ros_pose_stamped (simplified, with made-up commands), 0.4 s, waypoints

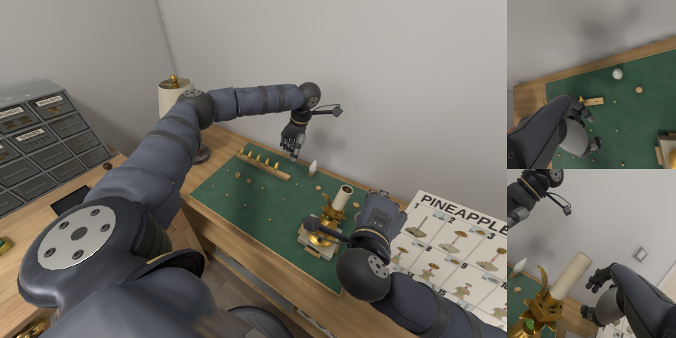R 489 -17 211, 64 -1 -76, 76 -1 64, 30, tips 15 24 125, 24 69 125, 6 69 125, -10 40 67, -21 39 60. L 583 247 172, -51 -23 -83, -67 -50 55, 16, tips 15 -25 125, 15 -68 125, 7 -43 74, -10 -40 66, -22 -39 60. Base. Camera 113 51 608, 55 44 -71, 63 -78 0
right_pose: {position: {x: 0.4894, y: -0.0173, z: 0.2108}, orientation: {x: 0.670, y: 0.659, z: 0.241, w: 0.244}}
right_gripper: {position: 0.0299}
right_thumb: {thumb_x: 0.0150, thumb_y: 0.0242, thumb_z: 0.1246}
right_index: {index_x: 0.0237, index_y: 0.0691, index_z: 0.1251}
right_middle: {middle_x: 0.0061, middle_y: 0.0692, middle_z: 0.1251}
right_ring: {ring_x: -0.0098, ring_y: 0.0402, ring_z: 0.0666}
right_little: {little_x: -0.0213, little_y: 0.0390, little_z: 0.0600}
left_pose: {position: {x: 0.5828, y: 0.2467, z: 0.1718}, orientation: {x: 0.845, y: -0.447, z: -0.183, w: 0.230}}
left_gripper: {position: 0.0161}
left_thumb: {thumb_x: 0.0153, thumb_y: -0.0248, thumb_z: 0.1245}
left_index: {index_x: 0.0152, index_y: -0.0684, index_z: 0.1254}
left_middle: {middle_x: 0.0067, middle_y: -0.0433, middle_z: 0.0739}
left_ring: {ring_x: -0.0096, ring_y: -0.0400, ring_z: 0.0658}
left_little: {little_x: -0.0217, little_y: -0.0393, little_z: 0.0596}
base: {forward: 0.0000, left: 0.0000, turn_left: 0.000}

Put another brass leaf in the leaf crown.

right_pose: {position: {x: 0.4895, y: -0.0176, z: 0.2105}, orientation: {x: 0.670, y: 0.659, z: 0.241, w: 0.244}}
right_thumb: {thumb_x: 0.0152, thumb_y: 0.0241, thumb_z: 0.1242}
right_index: {index_x: 0.0237, index_y: 0.0686, index_z: 0.1251}
right_middle: {middle_x: 0.0060, middle_y: 0.0690, middle_z: 0.1250}
right_ring: {ring_x: -0.0099, ring_y: 0.0404, ring_z: 0.0662}
right_little: {little_x: -0.0214, little_y: 0.0390, little_z: 0.0595}
left_pose: {position: {x: 0.6414, y: 0.3111, z: 0.1276}, orientation: {x: 0.723, y: -0.636, z: -0.212, w: 0.170}}
left_gripper: {position: 0.0162}
left_thumb: {thumb_x: 0.0151, thumb_y: -0.0249, thumb_z: 0.1245}
left_index: {index_x: 0.0147, index_y: -0.0685, index_z: 0.1256}
left_middle: {middle_x: 0.0066, middle_y: -0.0433, middle_z: 0.0738}
left_ring: {ring_x: -0.0096, ring_y: -0.0400, ring_z: 0.0654}
left_little: {little_x: -0.0216, little_y: -0.0393, little_z: 0.0597}
base: {forward: 0.0001, left: 0.0000, turn_left: 0.000}
